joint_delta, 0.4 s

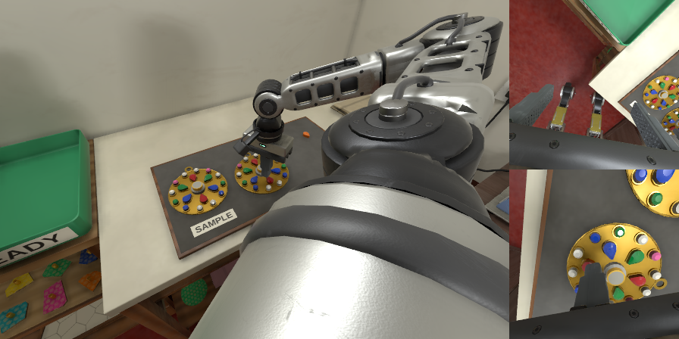R joints 72 104 -94 124 81 -70 -68, 257 -437 835, 0 0 -100, 100 -1 0, 0. L joints 110 6 -86 70 -73 102 -114, 462 -12 1089, 0 0 -100, 0 -100 0, 110. Torso joints 375. Base. Head -60 45. Camera 81 -70 1250, 35 -61 -71, -87 -50 0

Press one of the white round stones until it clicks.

R485516468550462533543500 L501500500500500501500500 B500500500 E500500
